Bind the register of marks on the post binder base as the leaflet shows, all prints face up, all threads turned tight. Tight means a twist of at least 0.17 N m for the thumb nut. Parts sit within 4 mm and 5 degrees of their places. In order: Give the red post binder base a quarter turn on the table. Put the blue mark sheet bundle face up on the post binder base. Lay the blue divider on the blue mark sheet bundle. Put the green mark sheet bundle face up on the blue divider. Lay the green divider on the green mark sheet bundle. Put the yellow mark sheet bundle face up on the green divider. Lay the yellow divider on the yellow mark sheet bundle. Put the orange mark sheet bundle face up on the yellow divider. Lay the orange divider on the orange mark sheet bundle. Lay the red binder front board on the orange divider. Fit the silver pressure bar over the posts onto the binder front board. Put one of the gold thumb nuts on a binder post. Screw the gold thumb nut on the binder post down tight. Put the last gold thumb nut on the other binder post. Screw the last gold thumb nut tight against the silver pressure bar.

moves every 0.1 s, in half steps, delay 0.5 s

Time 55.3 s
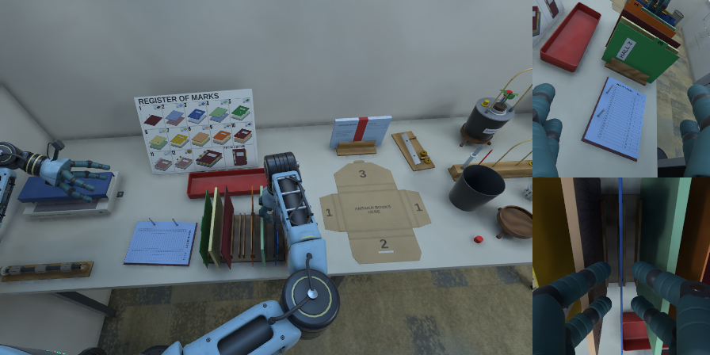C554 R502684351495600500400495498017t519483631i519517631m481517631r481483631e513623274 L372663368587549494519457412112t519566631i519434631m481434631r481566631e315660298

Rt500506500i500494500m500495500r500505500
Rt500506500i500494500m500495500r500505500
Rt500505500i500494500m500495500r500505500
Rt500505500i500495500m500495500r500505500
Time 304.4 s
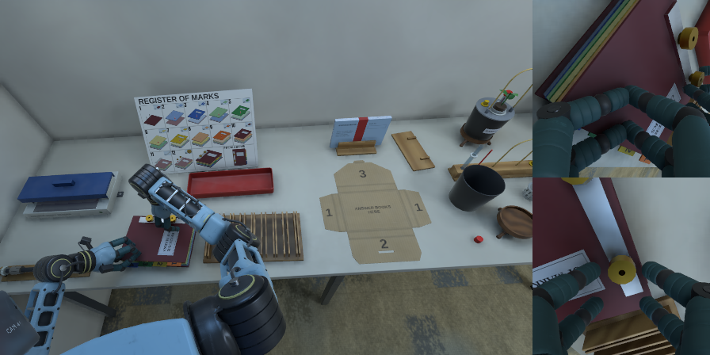C554 R420706359509600499520499598035t518474631i519526631m481526631r481475631e479663319 L389710334547574549552432552000t519509629i519499623m481498623r481507629e364680231

R481498510500350500500 Lt500474481i500528476m500527475r500465466
R480498506500350500500 Lt500481488i500520485m500520484r500472477
R479498504500352500500 Lt500487493i500512492m500513492r500479486
R480500498500352500500 Lt500493497i500504498m500505498r500487493
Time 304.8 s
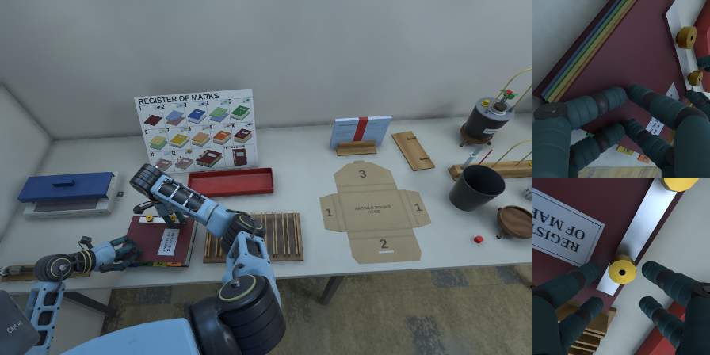C554 R419705363507600506440500580035t518474631i519526631m481526631r481475631e482659324 L389709334548573548552432552000t519511630i519497624m481496624r481508630e364680231

R481500494500352500500 Lt500500501i500495502m500497503r500495498
R482500490500350500500 Lt500505503i500488506m500491506r500503503
R484498487500350500500 Li500488505r500502502
R487498483500350500500 Lt500503501i500490504
